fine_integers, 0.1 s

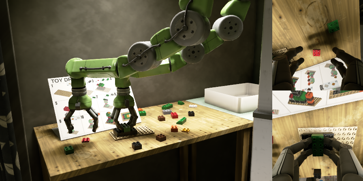R 487 93 44, 1 0 -100, -50 -86 -1, 25, tips 19 -20 145, 18 21 145, -18 21 145, -18 -20 145. L 568 268 72, 5 -5 -100, 73 68 0, 81, tips 18 48 146, 18 -49 146, -18 -48 147, -18 48 146. Base. Camera -233 901 427, 61 -77 -20, -79 -62 -4
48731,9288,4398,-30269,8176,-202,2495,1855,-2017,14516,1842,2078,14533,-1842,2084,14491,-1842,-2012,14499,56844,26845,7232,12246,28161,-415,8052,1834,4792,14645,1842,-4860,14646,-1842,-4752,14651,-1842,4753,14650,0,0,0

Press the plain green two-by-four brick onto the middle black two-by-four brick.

48534,9074,3398,-30379,8204,-92,1009,1855,252,13490,1842,-1228,12952,-1842,-1115,13009,-1842,1130,13014,57001,26917,7165,12249,28170,-431,8034,1834,4785,14648,1842,-4864,14650,-1842,-4770,14646,-1842,4772,14646,22,11,2
